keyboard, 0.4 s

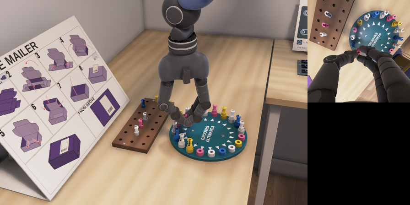R 54 451 651, 3 100 3, 100 -4 7, 0, tips 0 -11 176, 15 9 178, -15 4 176. Base. Camera 538, -3 53 85, 100 5 0

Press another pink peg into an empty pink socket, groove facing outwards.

> d29 f3 s43 q26
